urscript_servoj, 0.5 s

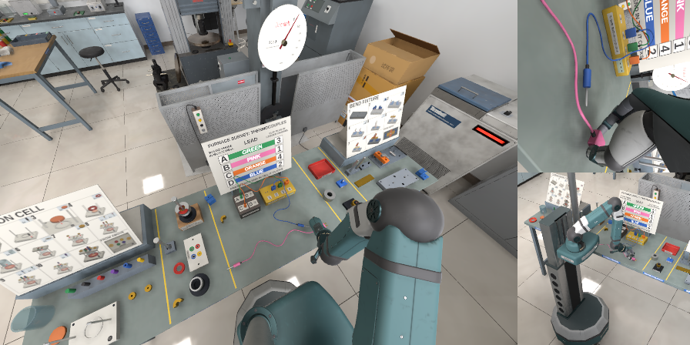R joints -53 53 132 -54 -49, 347 350 28, 57 0 -82, 1 100 0, 11, tips 15 28 124, 15 62 125, 7 44 67. Torso joints 707. Base. Head 65 55. Camera -29 239 848, 24 52 -82, 91 -42 0
servoj([-0.9179, 0.9254, 2.3098, -0.9470, -0.8512])
rq_move(227)
set_thumb([0.015, 0.028, 0.124])
set_index([0.015, 0.062, 0.125])
set_middle([0.007, 0.044, 0.067])
set_torso([0.707])
set_base([0.000, 0.000, 0.0000])
set_head([1.1352, 0.9599])

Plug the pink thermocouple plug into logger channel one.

servoj([-0.9564, 0.5245, 2.4449, -0.6737, -0.8484])
rq_move(255)
set_thumb([0.016, 0.034, 0.122])
set_index([0.016, 0.056, 0.123])
set_middle([0.007, 0.044, 0.064])
